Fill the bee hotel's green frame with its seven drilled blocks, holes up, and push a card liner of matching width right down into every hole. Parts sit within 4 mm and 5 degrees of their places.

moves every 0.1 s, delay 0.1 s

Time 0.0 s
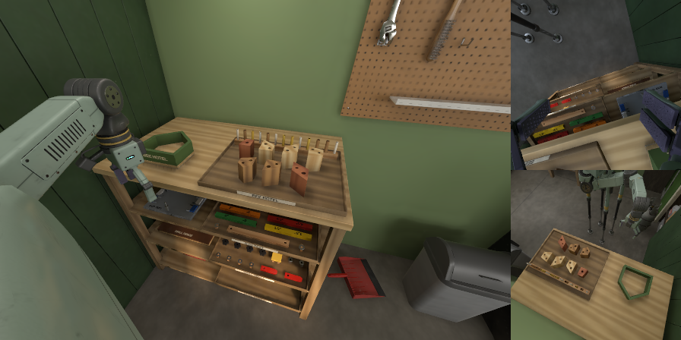C536 R421588350500600500421500561120e428550263 E538536

hold
R501500500500501500500
R503500500500504500500
R511498499500511500500
R520497499500521500500
R529495498500530500500
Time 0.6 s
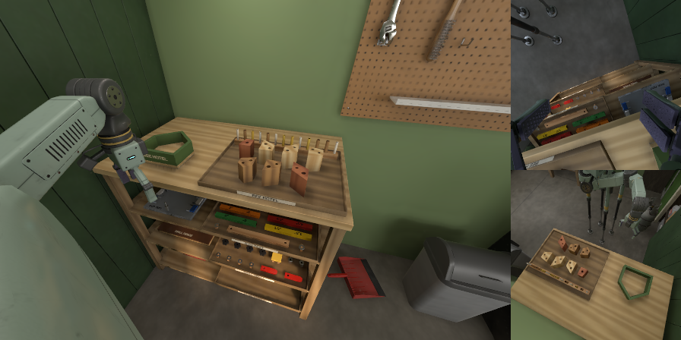C536 R424588350500600500428500569120e428550263 E538536

R536495497500538500500
R539494496500541500500
R539494496500541500500
R539494495500541499500
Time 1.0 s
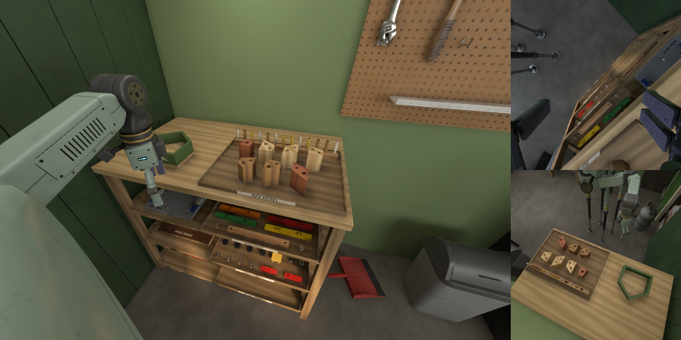C536 R439585349499600501473499596120e427551263 E538536

R540494494499542499500e502498504
R540494493499542500500e504492503
R540494493500542500500e503495505
R539494493500541499500
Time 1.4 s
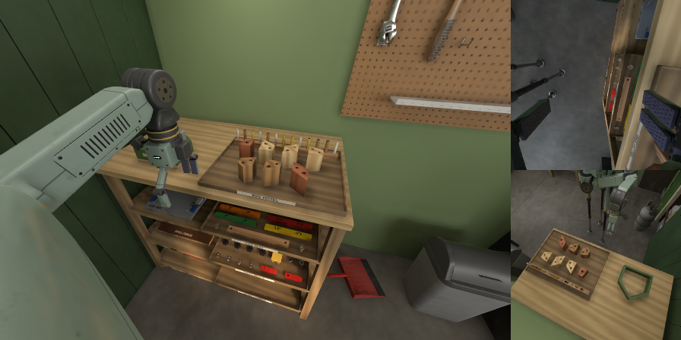C536 R455583346499600500533500594120e428549264 E538536

R538494492499541499500
R538494491499542500500e505492507
R538494490500541500500e505491505
R539493489500542500500
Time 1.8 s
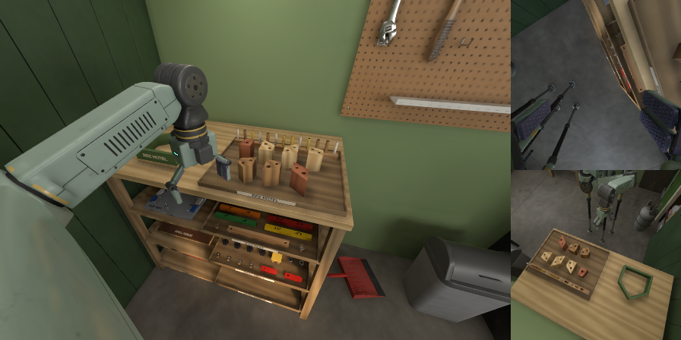C536 R471581343499600500580501560120e430548268 E538536

R538494489500542499500e504503515
R538494489499542499500e506494511
R537494487499541499500e507494512
R538493486500541500500
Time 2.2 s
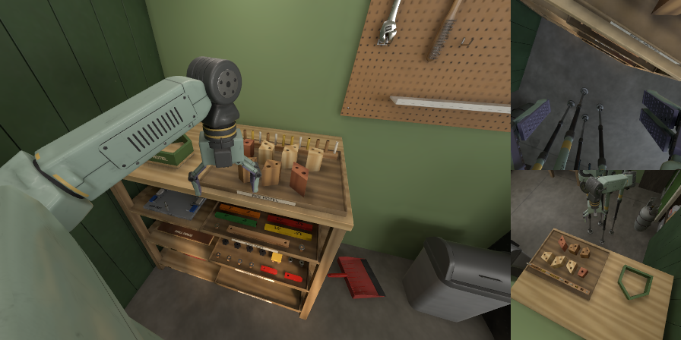C536 R486578338499600500600501505120e432546273 E538536

R538494486500542500500e507504521
R536494486500541499500e509494515
R537494484499542499500e510494516
R536494484499541500500e511500522
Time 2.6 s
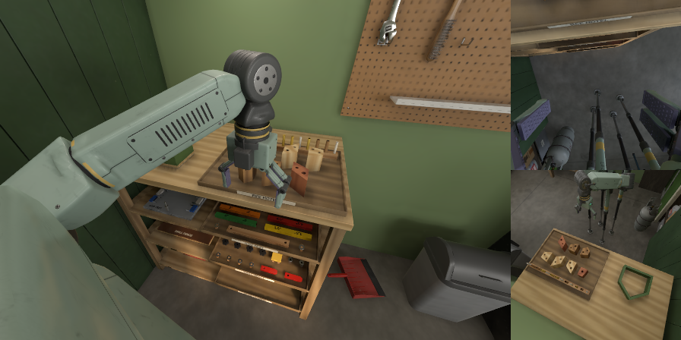C536 R502575332500600501585501447120e436545280 E538536

R536494484500542500500
R535494483500541499500e514496520
R535494481499541499500e515492518
R534494481499541500500e518496523
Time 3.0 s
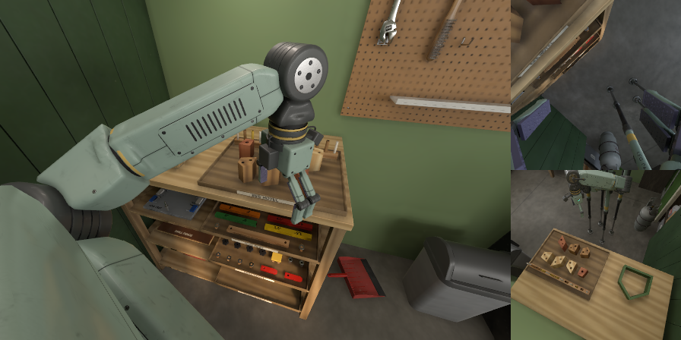C536 R517573325500600500540501408120e442544289 E538536

R535494481500542500500
R535494480500542499500
R534493479499541499500e523493522
R533494478499542500500e525489519
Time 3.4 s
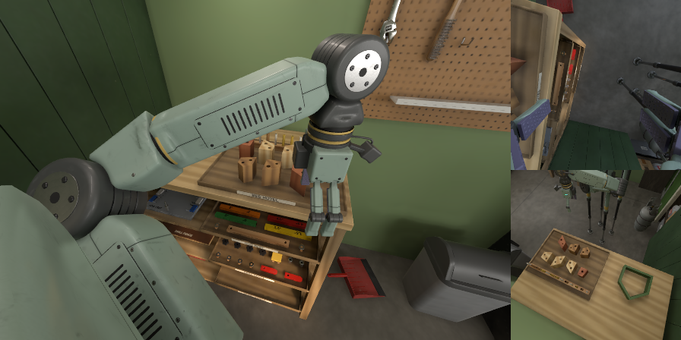C536 R531570316500600500482500402120e451544301 E538536

R533494477500542500500e529494524
R532494478500541499500e532505530
R532494477499542499500e537505530
R532494476499541500500
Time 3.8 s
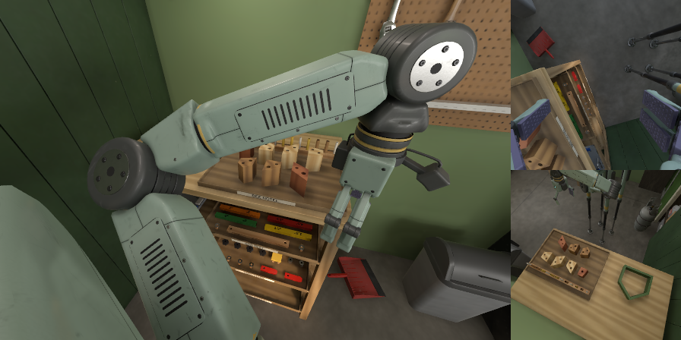C536 R544568307500600500429500430120e464544312 E538536

R532494475500541500500e538495520
R531494475500541500500e535489513
R530494475500541499500e538493514
R530494474499542499500e545501518
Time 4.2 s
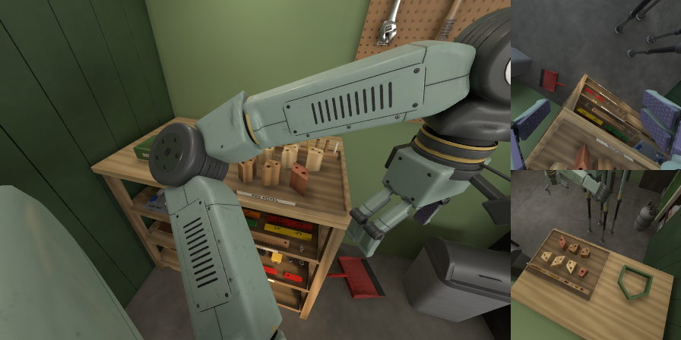C536 R557565297499600500402499481120e480541319 E538536

R530495473499542500500e550505518
R528495473500541500500e551504514
R528494472500541499500e550501509
R525495476500536499500e536493501
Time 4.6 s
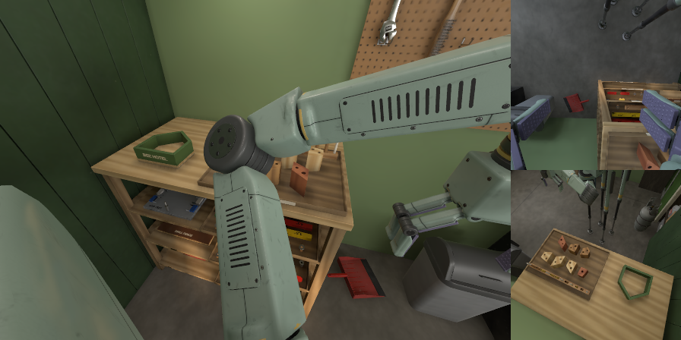C536 R569563286500600500409500541120e501542325 E538536

R521496479500531500500e528490497
R514497485500522500500
R508498492499512500500
R503500497499505499500
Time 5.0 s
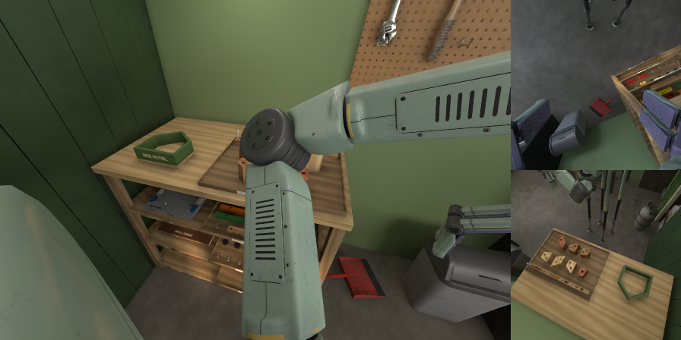C536 R577561278499600500431499573120e511540324 E538536

R501500499
hold
hold
hold
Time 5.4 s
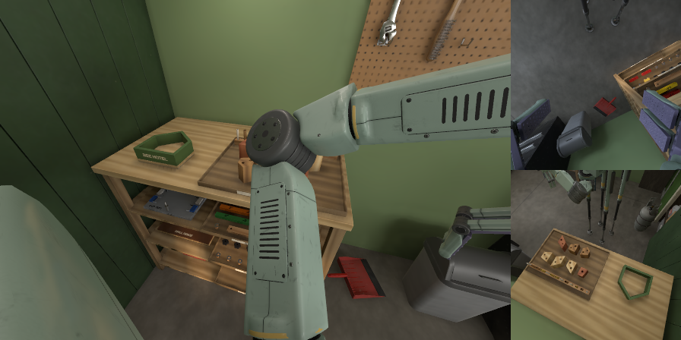C536 R577561277500600500433500574120e511540324 E538536

B503502504
B510506514
B520513528
B531521542
B540528554
